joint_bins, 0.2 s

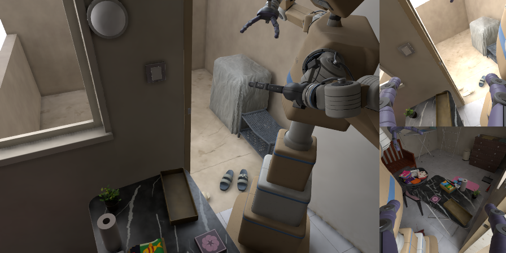R joints 85 55 -37 140 -57 23 -153, 270 -79 1392, 10 88 -46, 99 -13 -2, 126, tips 0 -74 146, 0 74 147. L joints 113 145 -54 140 -61 70 154, 145 355 1366, 61 -69 -39, -79 -51 -34, 126, tips 0 75 146, 0 -74 147. Torso joints 683. Camera 122 1077 1742, 29 -74 -60, -93 -38 1

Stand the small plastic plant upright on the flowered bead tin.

126 126 131 128 126 128 128 255 128 128 128 128 128 128 123 131 127 129 135 128 128 255 128 128 128 128 128 128 113
